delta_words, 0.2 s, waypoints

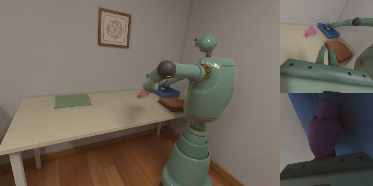R 306 529 1885, -40 58 71, 29 81 -51, 10. L 143 315 1142, 26 29 92, 96 -15 -23, 13. Base. Camera 564, 3 31 95, 99 -11 0

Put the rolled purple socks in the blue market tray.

R left 1 up 1 near 1 tipaway 0 open 10 L right 0
